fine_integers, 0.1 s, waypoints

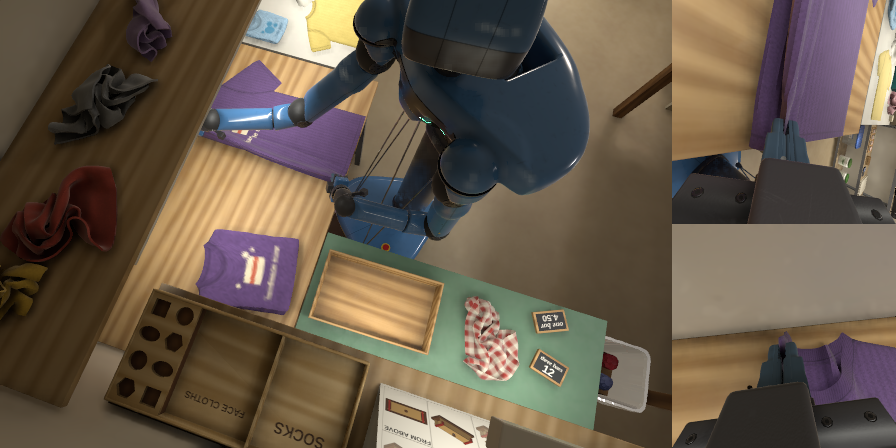R 685 -550 82, 43 -58 -69, -68 -72 18, 6. L 259 -108 53, -17 -73 -67, -50 -52 69, 4. Base. Camera 493 399 1398, -11 -24 -96, -90 43 0
68465,-54959,8224,24000,-8511,8995,606,25912,-10769,5331,21975,-6842,772,407,0,0,0

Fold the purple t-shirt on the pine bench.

69085,-54488,7489,24025,-8542,9077,356,26138,-10517,4876,22128,-6919,842,306,8,-3,10
